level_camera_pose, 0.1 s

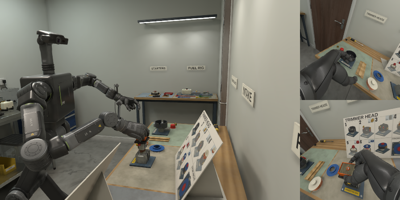R -53 385 1000, 20 68 70, 96 0 -26, 27, tips 14 17 124, 15 74 126, 6 44 67, -10 42 59, -22 41 54. L -124 357 1434, 41 57 -71, -87 0 -49, 55, tips 15 -12 125, 24 -82 126, 7 -82 125, -10 -41 66, -21 -39 59. Base. Camera 1420, -1 20 98, 100 3 0
R487596500520568570596500474027t500500500i500500500m500500500r500500500l500500500 L469589609541557429413500451055t500500500i500500500m500500500r500500500l500500500 B500500500

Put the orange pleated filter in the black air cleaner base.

R487598500520569570596500473012t500505500i500495499m500500501r500500499
